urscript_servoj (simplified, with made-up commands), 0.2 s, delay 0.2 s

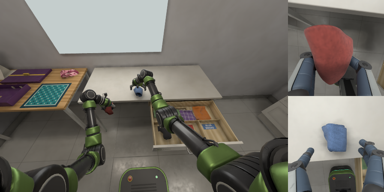R joints -15 48 54 35 -75 98, 783 18 891, 33 -1 -95, -1 -100 0, 116, tips 0 -67 145, 12 66 147, -12 66 146. L joints 13 18 101 45 -110 92, 590 257 861, 22 0 -98, 0 -100 0, 15, tips 0 15 144, 12 -16 146, -12 -17 146. Torso joints 549. Base. Head -3 49. Camera 113 -3 1552, 66 -3 -75, -5 -100 0
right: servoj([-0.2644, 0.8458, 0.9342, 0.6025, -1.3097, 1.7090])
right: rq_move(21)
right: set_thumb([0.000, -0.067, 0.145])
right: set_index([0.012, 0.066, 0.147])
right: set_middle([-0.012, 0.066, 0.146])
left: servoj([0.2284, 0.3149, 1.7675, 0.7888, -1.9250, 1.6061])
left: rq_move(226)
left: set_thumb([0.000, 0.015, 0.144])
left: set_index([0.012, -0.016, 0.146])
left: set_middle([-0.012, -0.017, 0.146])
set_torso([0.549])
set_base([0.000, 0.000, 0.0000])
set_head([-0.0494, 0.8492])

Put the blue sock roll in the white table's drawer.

right: servoj([-0.2641, 0.8495, 0.9505, 0.5996, -1.3268, 1.7201])
right: rq_move(20)
left: servoj([0.2281, 0.3222, 1.7816, 0.7945, -1.9390, 1.6222])
left: rq_move(254)
left: set_thumb([0.000, 0.011, 0.142])
left: set_index([0.012, -0.013, 0.145])
left: set_middle([-0.012, -0.013, 0.145])
set_torso([0.522])
set_base([0.000, 0.000, 0.0001])
set_head([-0.0513, 0.8511])
